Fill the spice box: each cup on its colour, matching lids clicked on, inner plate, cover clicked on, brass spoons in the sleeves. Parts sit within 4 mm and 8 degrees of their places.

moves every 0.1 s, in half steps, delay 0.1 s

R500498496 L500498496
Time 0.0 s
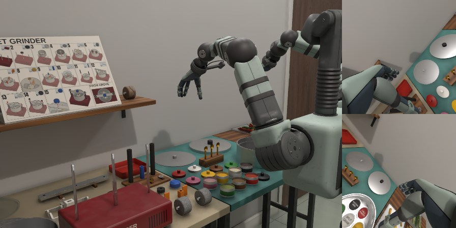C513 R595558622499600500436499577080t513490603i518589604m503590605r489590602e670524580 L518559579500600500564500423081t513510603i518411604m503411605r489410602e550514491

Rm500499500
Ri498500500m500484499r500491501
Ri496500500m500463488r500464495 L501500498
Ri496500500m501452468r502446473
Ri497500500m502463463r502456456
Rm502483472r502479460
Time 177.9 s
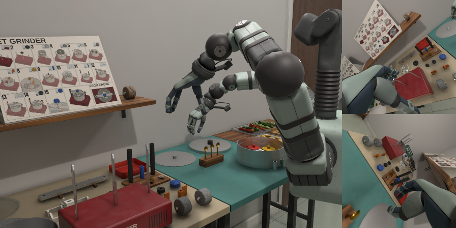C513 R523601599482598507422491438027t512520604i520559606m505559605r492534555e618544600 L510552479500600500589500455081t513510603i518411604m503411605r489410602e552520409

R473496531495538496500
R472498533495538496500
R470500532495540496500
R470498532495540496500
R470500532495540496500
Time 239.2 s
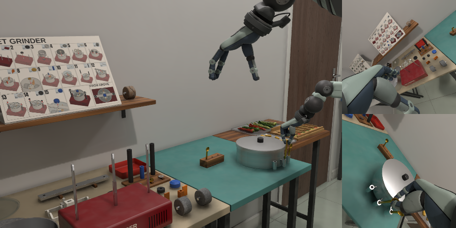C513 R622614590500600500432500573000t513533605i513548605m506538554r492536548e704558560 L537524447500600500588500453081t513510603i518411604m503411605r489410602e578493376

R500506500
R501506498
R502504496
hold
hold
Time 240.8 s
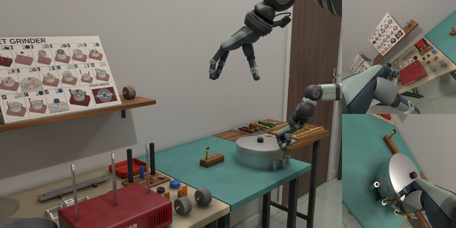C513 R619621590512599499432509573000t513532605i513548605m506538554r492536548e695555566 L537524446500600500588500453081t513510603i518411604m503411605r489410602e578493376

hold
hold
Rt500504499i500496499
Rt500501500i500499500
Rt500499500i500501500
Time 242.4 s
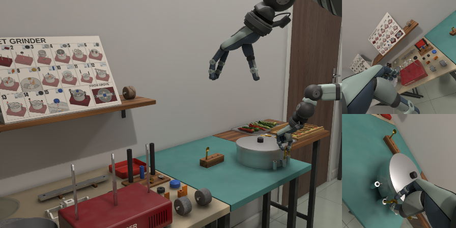C513 R620621590512599499432509573004t513527604i513550604m506538554r492536548e695555566 L537524446500600500588500453081t513510603i518411604m503411605r489410602e578493376

R500484500
R497464501
R491438500
R482412501i500498500m500500502r500499502
R463404503t500496500i500499499m500501503r500499504
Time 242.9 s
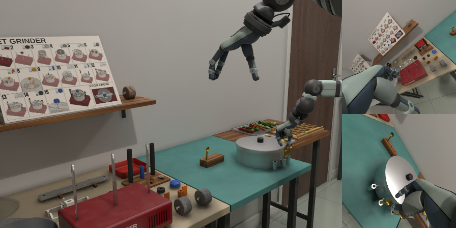C513 R619614590512599499432509573008t513527604i512558606m506538554r492536548e694554566 L537524447500600500588500453081t513510603i518411604m503411605r489410602e578493376

R438414505499500502500i500498499m500499505r500499505
R415436508500498504500m500500504r500499504
R401462510i500499500m500498504r500499503e411448521
R391480512500498504500m500499503e406442514
R391490512502498505500m499499503e407446506
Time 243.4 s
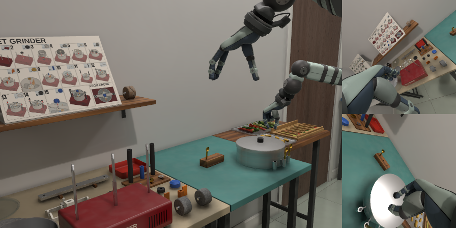C513 R602596592510600499431508572010t513523604i512556605m506537559r492534554e677544572 L537524447500600500588500453081t513510603i518411604m503411605r489410602e578493376

R393496513502498505500r500500501
R391498512502498505500
R389500511499498506500m500501501
R389500511501498507500
R391500512502496505500
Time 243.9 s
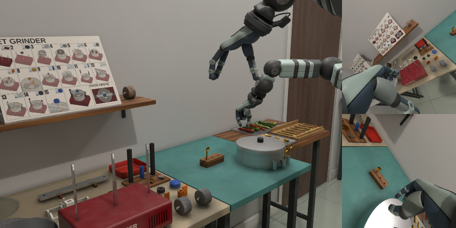C513 R573595596506600499430505571010t513523604i512556605m505536562r492534555e652534572 L537524446500600500588500453081t513510603i518411604m503411605r489410602e578493376

R391502512502496505500
R393510513502498505500
R398524513501498507500
R414540509
R441554508
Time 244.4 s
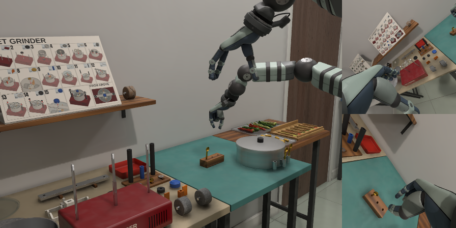C513 R544597599502600500428501569010t513523604i512556605m505537562r492534555e625535564 L537524446500600500588500453081t513510603i518411604m503411605r489410602e578493376

R469554506
R488542501
R500524500
R504510500
hold
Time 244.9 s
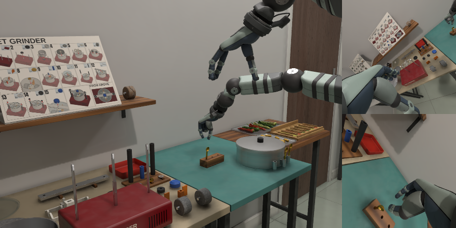C513 R534609601501600500428501569010t513523604i512556605m505537562r492534555e614543558 L537524446500600500588500453081t513510603i518411604m503411605r489410602e578493376

R503498499
hold
hold
hold
hold
R505498498
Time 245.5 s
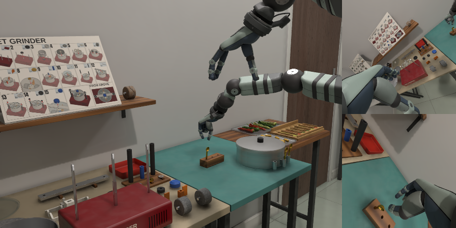C513 R534609601500600500428500569010t513523604i512556605m505537562r492534555e614544558 L537524446500600500588500453081t513510603i518411604m503411605r489410602e578493376

hold
hold
R503498499
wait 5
R504516495
R506536492
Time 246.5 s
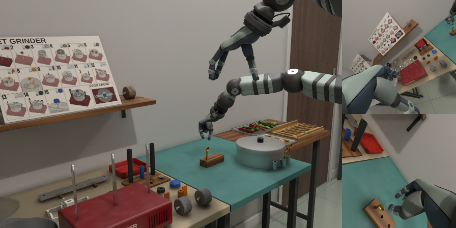C513 R535609601500600500428500569010t513523604i512556605m505537562r492534555e615544558 L537524446500600500588500453081t513510603i518411604m503411605r489410602e578493376

R508552493
R505552494e499538502
R504544495
R503530497
R503514497
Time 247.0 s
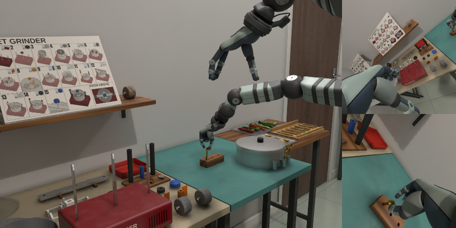C513 R536621600501600500428500569010t513523604i512556605m505537562r492534555e615550559 L537524446500600500588500453081t513510603i518411604m503411605r489410602e578493376

R503504497
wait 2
Rt500501500i500498500
Rt500504500i500495500
hold
Rt500504500i501495500
